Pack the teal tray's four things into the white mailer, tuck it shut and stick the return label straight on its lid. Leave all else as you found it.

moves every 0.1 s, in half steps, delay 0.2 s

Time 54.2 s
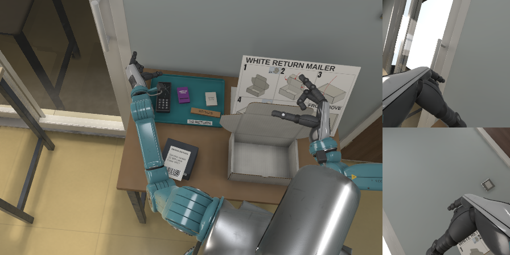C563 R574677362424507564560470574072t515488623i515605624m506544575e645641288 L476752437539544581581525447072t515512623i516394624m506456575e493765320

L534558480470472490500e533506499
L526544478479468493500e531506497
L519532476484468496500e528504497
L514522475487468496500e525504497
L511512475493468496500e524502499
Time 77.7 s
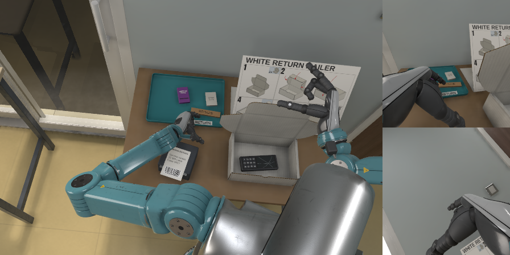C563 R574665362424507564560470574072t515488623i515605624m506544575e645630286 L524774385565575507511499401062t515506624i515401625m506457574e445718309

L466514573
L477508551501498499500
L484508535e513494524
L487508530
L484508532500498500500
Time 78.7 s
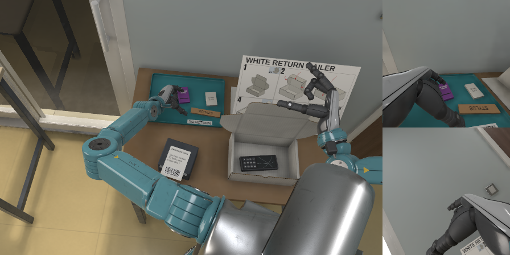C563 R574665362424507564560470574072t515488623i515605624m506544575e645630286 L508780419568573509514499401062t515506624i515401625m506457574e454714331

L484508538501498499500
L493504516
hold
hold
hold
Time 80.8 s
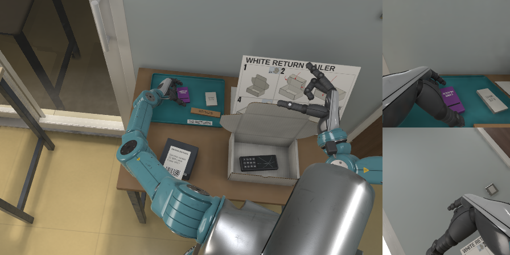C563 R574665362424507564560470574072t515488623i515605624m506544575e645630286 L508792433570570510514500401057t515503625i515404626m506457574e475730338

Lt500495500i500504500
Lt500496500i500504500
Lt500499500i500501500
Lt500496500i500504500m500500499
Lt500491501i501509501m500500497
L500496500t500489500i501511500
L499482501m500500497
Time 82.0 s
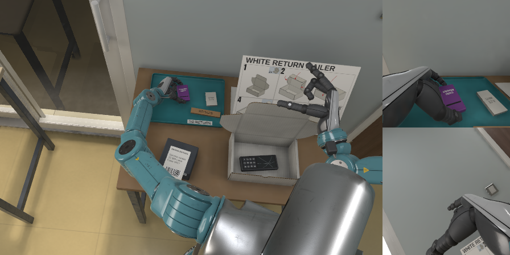C563 R574665362424507564560470574072t515488623i515605624m506544575e645630286 L508788433570571510514500401047t515496624i515411625m506456569e472728338

hold
Lm500500497
hold
hold
Lm500499498
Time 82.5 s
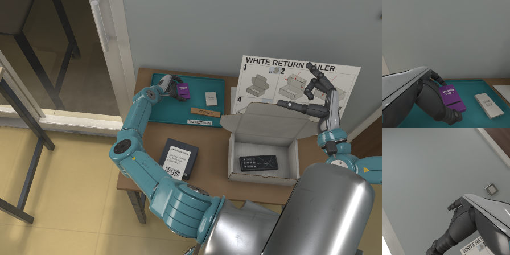C563 R574665362424507564560470574072t515488623i515605624m506544575e645630286 L508785433570571510514500401047t515496624i515411625m506456565e469727337

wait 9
L509494472
L519486442
L522486434500502500500e434452470
L522486439e449446486
L522488445499502501500e460440497
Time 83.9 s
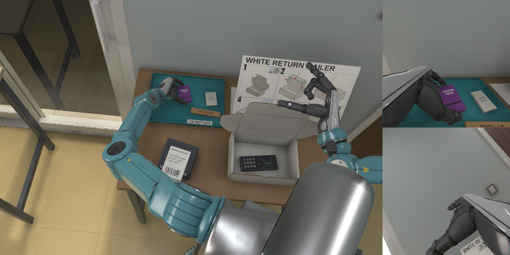C563 R574665362424507564560470574072t515488623i515605624m506544575e645630286 L509784427570571510515500401048t515496624i515411625m506455563e463724333

L522490448499502499500e469450497
L519490453497502497500e478486480
L516492462
L509492469500500500500
L510492470
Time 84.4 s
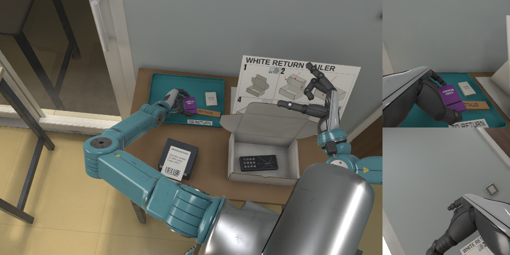C563 R574665362424507564560470574072t515488623i515605624m506544575e645630286 L515781413570571509513499401048t515496624i515411625m506455563e453712330

L512492469e489508474
L512492469
L520488452500502500500
L532484424
L540478407
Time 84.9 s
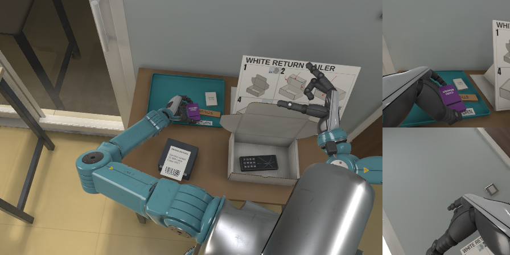C563 R574665362424507564560470574072t515488623i515605624m506544575e645630286 L518779404570571509513500401048t515496624i515411625m506455563e449716321

L545476403
L549476407500502500500
L556478411
L568480418
L580480427499504499500
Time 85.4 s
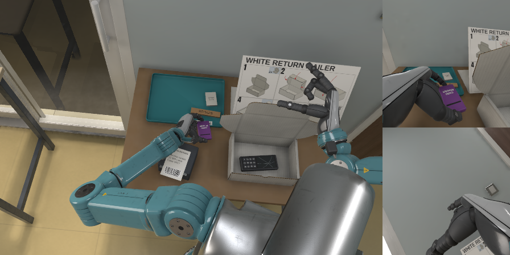C563 R574665362424507564560470574072t515488623i515605624m506544575e645630286 L528773381570571508512499401048t515496624i515411625m506455563e448726301

L588484441
L596492455
L602506470500502500500
L603522480
L598540488500502503500e590554503
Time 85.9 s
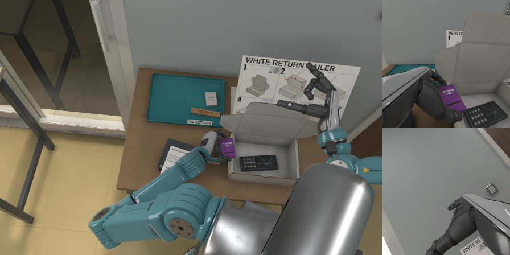C563 R574665362424507564560470574072t515488623i515605624m506544575e645630286 L550769363570571507511499401048t515496624i515411625m506455563e461742291

L591556495500502506500
L576562498500502508500
L559556498499502510500
L535544499499502510500
L514536500
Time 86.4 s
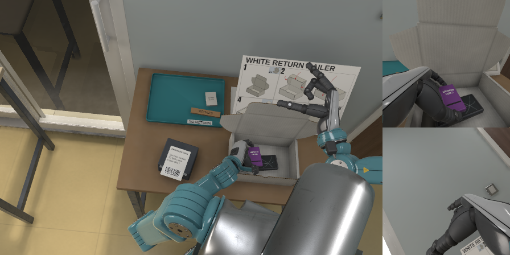C563 R574665362424507564560470574072t515488623i515605624m506544575e645630286 L575780361567574506509500400048t515496624i515411625m506455563e485756291

L503524500
hold
L500502500
hold
hold
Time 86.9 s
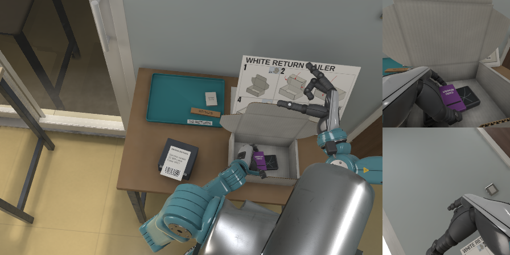C563 R574665362424507564560470574072t515488623i515605624m506544575e645630286 L579789360564577505508499400048t515496624i515411625m506455563e491758290

hold
hold
hold
hold
hold
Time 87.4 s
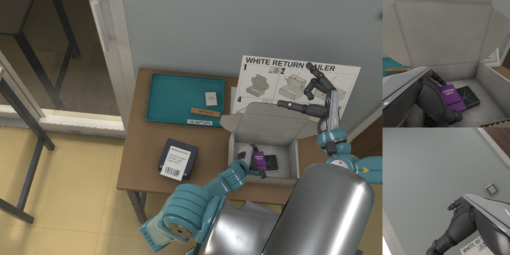C563 R574665362424507564560470574072t515488623i515605624m506544575e645630286 L580789360564577505508499400048t515496624i515411625m506455563e491758290

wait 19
Lt500490500i501510500
Lt500496500i500504500
Lt500501500i500499500
Lt500501500
Lt500502500i500498500
Lt500502500i500498500
Lt500504500i500496500
Lm500501505
Lm500502507
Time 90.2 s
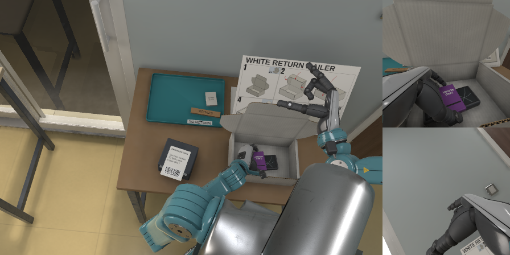C563 R574665362424507564560470574072t515488623i515605624m506544575e645630286 L579789360564577505508499400051t515498624i515408625m506455563e491758290

Lm500502508
Lm500500506
Lm500499504
L500498500m500499503
L484480501
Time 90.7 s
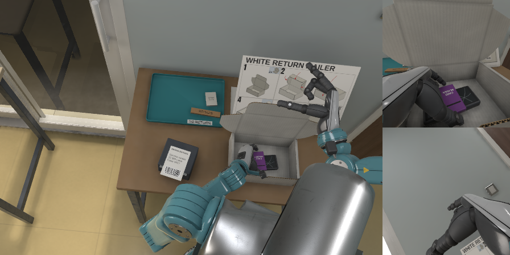C563 R574665362424507564560470574072t515488623i515605624m506544575e645630286 L579789360564577505508499400055t515501624i515405625m506458570e491758290

L462458501t500499500i500502500
L439442501t500498500e439480509
L425434501500500497500t500494501i500506501m500500499e422470509
L412438502t500497500i500503500m500500501e408456506
L404450505500500494500t500497500i500503500m500499500e398442502
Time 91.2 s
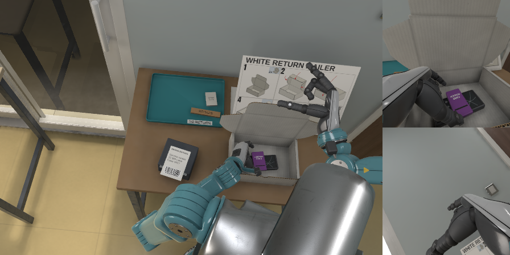C563 R574665362424507564560470574072t515488623i515605624m506544575e645630286 L574783360564577505508499400055t515501624i515406625m506457574e484755291

L399470518500500492500t500502500i500499500m500500501
L398490530500502492500t500500499i500499500
L411506552501502493500
L426516573501500493500
L447520592501500493500
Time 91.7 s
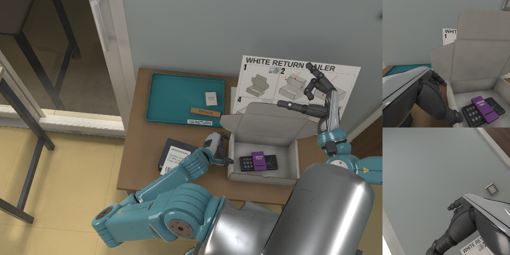C563 R574665362424507564560470574072t515488623i515605624m506544575e645630286 L546770364568573505508499400050t515498625i515409626m506456575e458739292

L463520602500500494500
L475522606500500494500
L482524607500500494500
L489524606500500494500
L494524605501500496500
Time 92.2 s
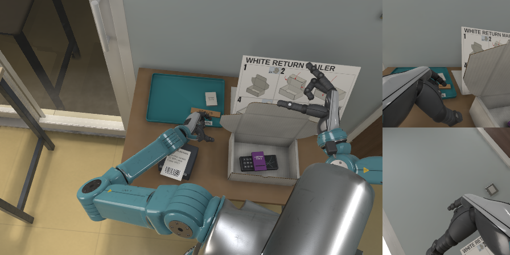C563 R574665362424507564560470574072t515488623i515605624m506544575e645630286 L533775388573568504507499400049t515497624i515409625m506456575e451728309

L497520590501500496500
L497514571e534482562
L495512558e535506536
L500514554500500497500e542530520
L500514557e552544516
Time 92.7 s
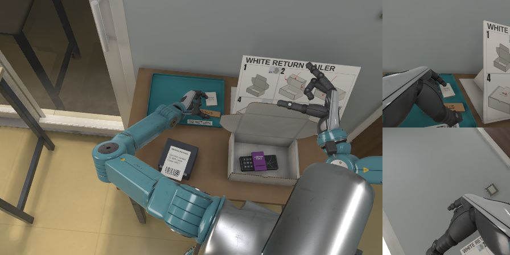C563 R574665362424507564560470574072t515488623i515605624m506544575e645630286 L531780413576565505507499400049t515497624i515409625m506456575e459720332

L500514562501500499500
L500512551501500499500
L501506524
hold
L500500500
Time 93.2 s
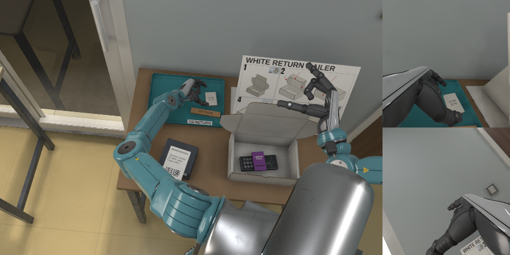C563 R574665362424507564560470574072t515488623i515605624m506544575e645630286 L531783428578563504506499400049t515497624i515409625m506456575e473730337

hold
hold
hold
hold
hold
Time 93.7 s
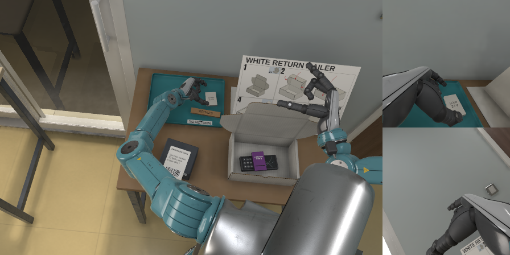C563 R574665362424507564560470574072t515488623i515605624m506544575e645630286 L531783429577563505507500400049t515497624i515409625m506456575e474730338

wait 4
L514516500
L527532502
L527538502
L518534502t499495501i500502500
L510532501t499493501i500504500
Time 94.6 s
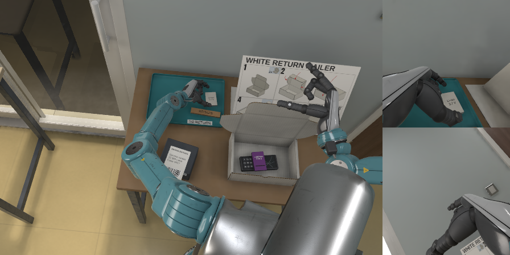C563 R574665362424507564560470574072t515488623i515605624m506544575e645630286 L535788429577563505506500400049t515497624i515409625m506456575e477732338

L503528500t500493501i500504500
L501518499i500505500
Lt500497500i500499500
Lt500502500i500501500
Lt500498500i501505500m500500499
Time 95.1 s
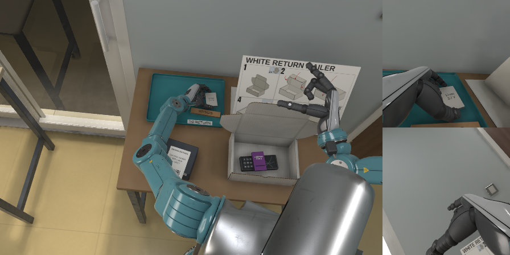C563 R574665362424507564560470574072t515488623i515605624m506544575e645630286 L536794429578563505507500400040t515490625i515413625m506456575e485737338

Lt500494500i501509500m500500497
L499498501t500491499i500511500
L499482501t500490499i500509500m500500497
L499466501t500489499i500510500m500500497
L500460500t501489499m500500497
L501462499i501511499m500500497
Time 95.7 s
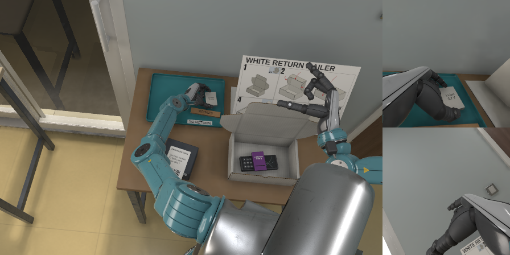C563 R574665362424507564560470574072t515488623i515605624m506544575e645630286 L536792429577563505507500400039t515490624i515415626m506456571e484736338

L501476499m500500497
hold
L500500500499500499500m500500497
hold
Li501510500m500500497
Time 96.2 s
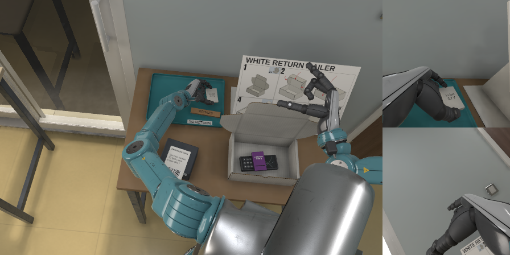C563 R574665362424507564560470574072t515488623i515605624m506544575e645630286 L536786429577563505507500400039t515490624i515416625m506456567e477732339

hold
hold
Lm500499499
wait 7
L499498496
L497492472
L496486445501498501500e431462481
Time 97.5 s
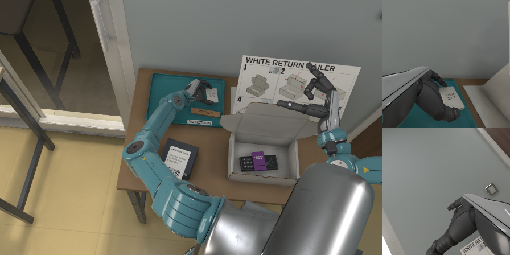C563 R574665362424507564560470574072t515488623i515605624m506544575e645630286 L536786429578563505507499400039t515489624i515415625m506455563e478732339

L496484436e428448487
L496486442
L500488446499502499500
L500488446e466506457
L499484428e464518435
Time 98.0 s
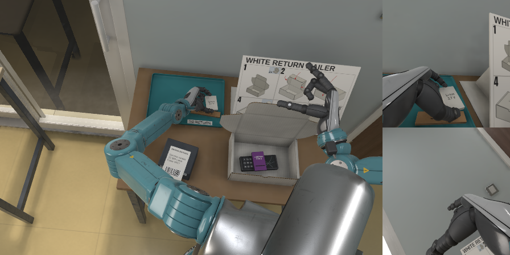C563 R574665361424507564560470574072t515488623i515605624m506544575e645630286 L535783418577564506508500400039t515489624i515415625m506455563e464723335

L496476408e460524413
L496474397e461522404
L501474395
L508474397500500500500
L513474397
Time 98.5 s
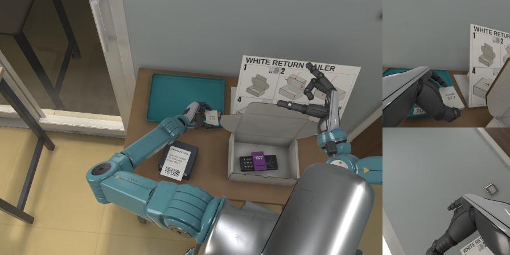C563 R574665362424507564560470574072t515488623i515605624m506544575e645630286 L535778396577563505507500400039t515489624i515415625m506455563e454728316

L528476400
L546478407499500501500
L568482424
L585488444
L596502464499500499500e582566481
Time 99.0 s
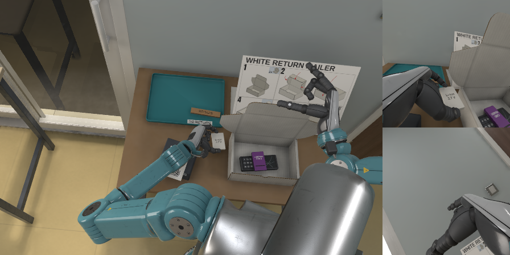C563 R574665362424507564560470574072t515488623i515605624m506544575e645630286 L540771369576564506508500400039t515489624i515415625m506455563e454735291

L602516478e593566492
L600534491500500503500e599558498
L595546496500500506500e599548501
L579548498499500510500e585534503
L561544499498502513500
